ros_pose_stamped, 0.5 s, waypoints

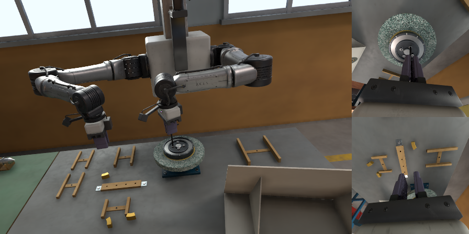R 450 -350 181, 0 0 -100, -100 0 0, 19. L 432 -101 182, 0 2 -100, -96 -28 0, 5. Base. Camera 1127 -141 627, -87 8 -49, 14 99 -9
right_pose: {position: {x: 0.4504, y: -0.3497, z: 0.1805}, orientation: {x: 0.707, y: -0.707, z: 0.001, w: 0.000}}
right_gripper: {position: 0.0188}
left_pose: {position: {x: 0.4324, y: -0.1010, z: 0.1817}, orientation: {x: -0.801, y: 0.598, z: 0.007, w: 0.007}}
left_gripper: {position: 0.0046}
base: {forward: 0.0000, left: 0.0000, turn_left: 0.000}

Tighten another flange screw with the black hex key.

right_pose: {position: {x: 0.4500, y: -0.3495, z: 0.1803}, orientation: {x: 0.707, y: -0.707, z: 0.001, w: 0.000}}
left_pose: {position: {x: 0.4325, y: -0.1008, z: 0.1893}, orientation: {x: -0.883, y: 0.470, z: 0.008, w: 0.005}}
left_gripper: {position: 0.0000}
base: {forward: 0.0000, left: 0.0001, turn_left: 0.000}
